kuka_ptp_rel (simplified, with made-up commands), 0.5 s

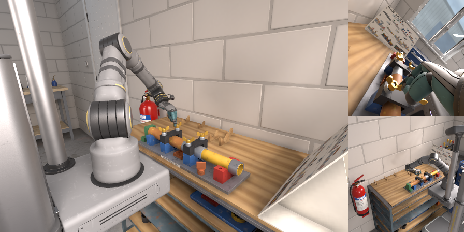R joints -58 37 -26 95 -20 90 146, 390 117 139, 0 -27 -96, -26 -93 26, 0, tips 18 37 67, 15 38 104, 5 37 63. Torso joints 576. Base. Camera -129 -468 411, 63 72 -28, 74 -67 -4

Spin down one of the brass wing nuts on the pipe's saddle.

PTP_REL {A1 4.70, A2 5.80, A3 -0.45, A4 -9.57, A5 -0.29, A6 1.49, A7 -4.75}
SET_index({index_x -0.7, index_y 3.2, index_z 1.1})
